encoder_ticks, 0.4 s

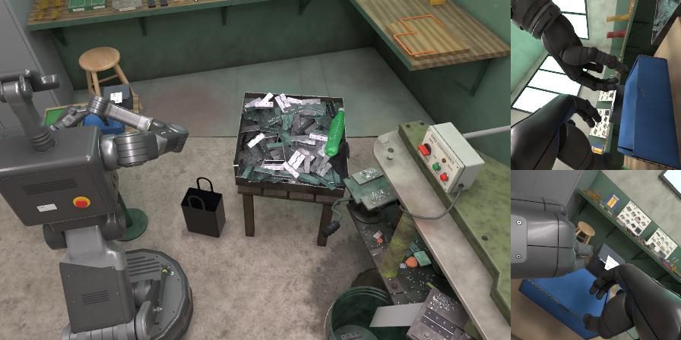R joints 52 23 -56 114 17 -93 57, 498 -50 911, 16 2 -99, 98 8 16, 31, tips 15 24 125, 24 70 125, 7 69 125, -10 40 66, -21 39 59. L joints 31 33 -49 117 -8 -38 8, 531 53 921, 83 0 -55, -34 79 -51, 48, tips 15 -11 125, 24 -74 125, 6 -73 125, -10 -40 66, -22 -39 59. Torso joints 278. Base. Camera -900 -457 2017, 66 -11 -74, -19 -98 -2
2638,2308,1414,3349,2240,987,2692,31,15,24,125,24,70,125,7,69,125,-10,40,66,-21,39,59,2403,2419,1488,3375,1960,1619,2137,48,15,-11,125,24,-74,125,6,-73,125,-10,-40,66,-22,-39,59,278,0,0,2048

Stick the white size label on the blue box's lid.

2590,2385,1412,3341,2102,1232,2693,23,15,29,124,24,67,125,7,66,125,-10,40,65,-21,39,59,2672,2542,1342,3323,2473,1621,2018,41,15,-10,125,24,-68,125,6,-65,125,-10,-40,65,-21,-39,59,279,0,0,2048
